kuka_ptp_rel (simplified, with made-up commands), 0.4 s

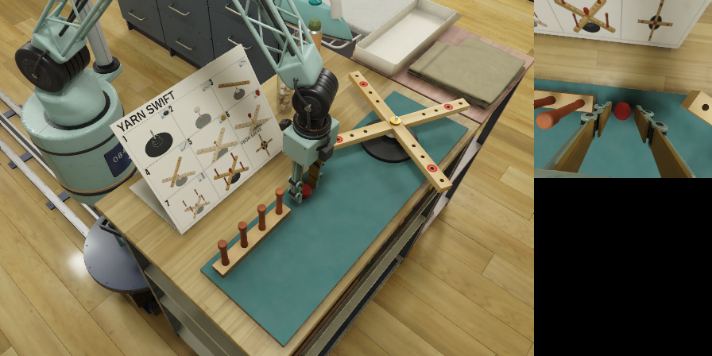R joints -2 39 108 0 32 -157, 767 31 57, 0 0 -100, 35 94 0, 57. Torso joints 254. Base. Camera 951 -652 995, -25 56 -79, 92 40 0

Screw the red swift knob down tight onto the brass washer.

PTP_REL {A1 0.03, A2 -0.04, A3 0.01, A4 0.00, A5 0.05, A6 -0.04}
GRIP(34.1)
